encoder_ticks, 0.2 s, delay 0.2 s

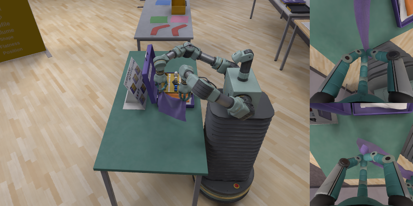R joints 114 13 -104 68 -101 111 48, 570 -68 277, 0 0 -100, -85 53 0, 0, tips 0 -1 146, 12 7 140, -1 8 147. L joints 131 18 -111 110 -81 87 -38, 398 40 278, 1 0 -100, -4 -100 0, 10, tips 0 22 142, 4 8 145, -5 7 146. Torso joints 331. Base. Camera 477 1306 1354, 8 -75 -66, -100 -7 -4
3349,2197,859,2824,896,3315,2598,0,0,-1,146,12,7,140,-1,8,147,3535,2252,788,3299,1132,3038,1616,10,0,22,142,4,8,145,-5,7,146,331,0,0,2048

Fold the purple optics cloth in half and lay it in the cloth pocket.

3367,2214,848,2831,905,3322,2457,30,0,28,124,-6,-3,129,31,-17,112,3550,2183,820,3279,1169,3026,1785,38,0,5,134,-33,19,112,33,19,111,332,0,0,2048
